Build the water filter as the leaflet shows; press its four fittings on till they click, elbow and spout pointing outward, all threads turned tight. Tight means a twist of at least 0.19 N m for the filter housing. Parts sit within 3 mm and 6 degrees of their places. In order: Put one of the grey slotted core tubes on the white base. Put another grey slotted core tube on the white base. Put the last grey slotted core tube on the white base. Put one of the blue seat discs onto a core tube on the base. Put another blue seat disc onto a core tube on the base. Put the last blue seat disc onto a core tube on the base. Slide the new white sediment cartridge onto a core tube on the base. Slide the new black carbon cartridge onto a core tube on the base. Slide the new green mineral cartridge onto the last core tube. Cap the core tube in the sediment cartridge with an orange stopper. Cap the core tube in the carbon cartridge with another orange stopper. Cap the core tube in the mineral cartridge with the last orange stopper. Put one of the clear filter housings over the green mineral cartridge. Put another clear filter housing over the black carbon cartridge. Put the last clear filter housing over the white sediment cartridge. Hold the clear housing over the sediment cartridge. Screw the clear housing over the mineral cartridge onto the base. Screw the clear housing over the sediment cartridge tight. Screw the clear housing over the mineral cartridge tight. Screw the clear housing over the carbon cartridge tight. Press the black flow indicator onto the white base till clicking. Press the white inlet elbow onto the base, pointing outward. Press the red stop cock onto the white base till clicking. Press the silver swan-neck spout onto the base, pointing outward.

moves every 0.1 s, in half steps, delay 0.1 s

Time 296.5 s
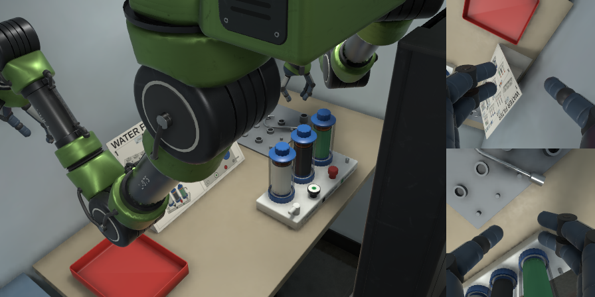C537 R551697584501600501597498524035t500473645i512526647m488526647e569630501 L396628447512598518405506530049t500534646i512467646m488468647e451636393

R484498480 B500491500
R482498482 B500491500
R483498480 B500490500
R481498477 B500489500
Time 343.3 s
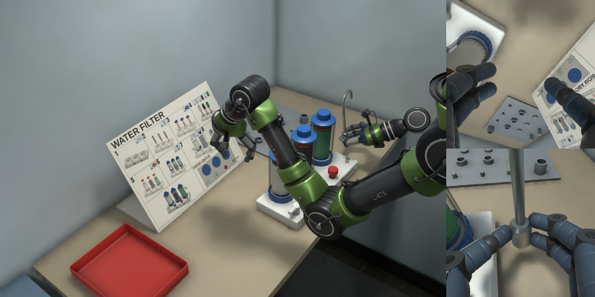C537 R589721554445548568574489567014t500484644i512516646m488515646e692710470 L498689498512598518405506530049t500534646i512467646m488468647e554696445

R494502404509498521500
R495508417510496519500
R496512439
R500510458507498509500
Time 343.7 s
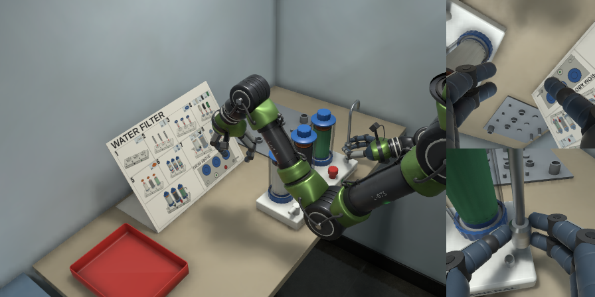C537 R588721539440539570574494567015t500484644i512516646m488515646e707705467 L498689498512598518405506530049t500534646i512467646m488468647e554696445

R499506476
hold
R501502494
hold
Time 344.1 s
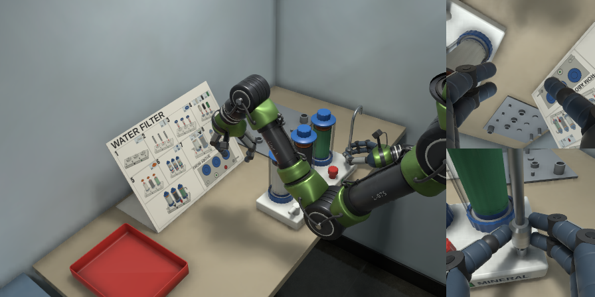C537 R588722535439536570574494567015t500484644i512516646m488515646e713703470 L498689498512598518405506530049t500534646i512467646m488468647e554696445

hold
hold
R500502498500502502500
R500504500500504502500
R500508500500508502500
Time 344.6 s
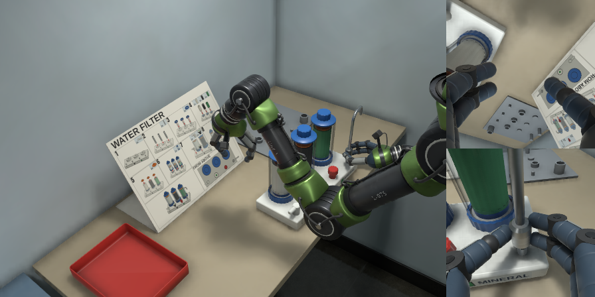C537 R588723535439536571574495567015t500484644i512516646m488515646e713703470 L498689498512598518405506530049t500534646i512467646m488468647e554696445

R500508500500512502500
R500508498
R500506498500508502500
hold
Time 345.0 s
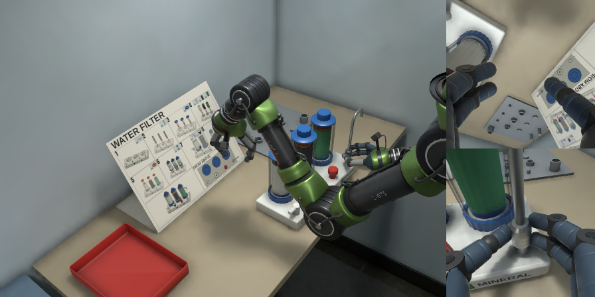C537 R588724535442535573577496563015t500484644i512516646m488515646e714703472 L498689498512598518405506530049t500534646i512467646m488468647e554696445

hold
hold
hold
hold
R500500500500502500500
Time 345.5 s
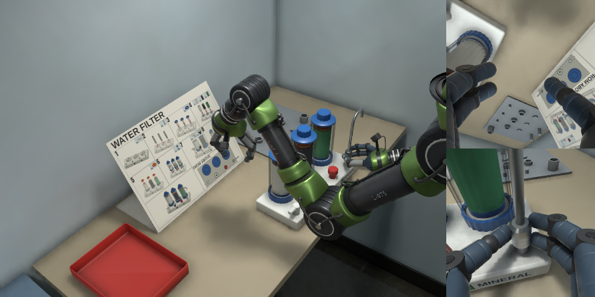C537 R588725535443535574578496562015t500484644i512516646m488515646e714703473 L498689498512598518405506530049t500534646i512467646m488468647e554696445

R500504500500504498500
R500506498
R500508498
R502510498
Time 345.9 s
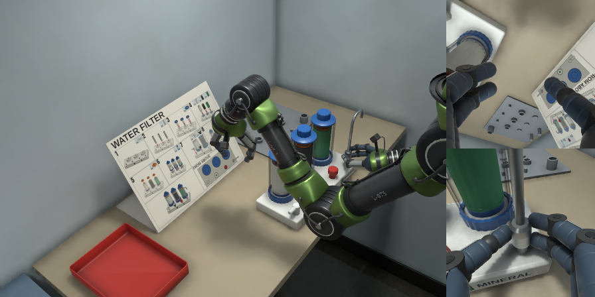C537 R588725536444536575579495561015t500484644i512516646m488515646e714703474 L498689498512598518405506530049t500534646i512467646m488468647e554696445

R502510498
R502510498
R502510498
hold
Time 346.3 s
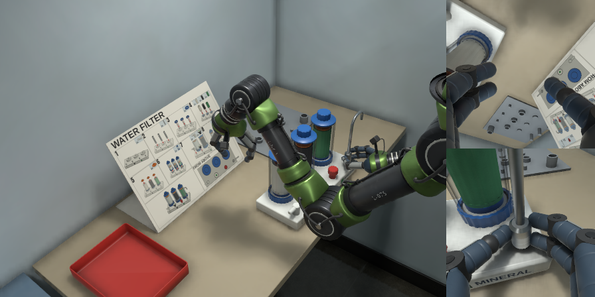C537 R588727535445536575579495561015t500484644i512516646m488515646e714703475 L498689498512598518405506530049t500534646i512467646m488468647e554696445

R500504500
hold
hold
hold
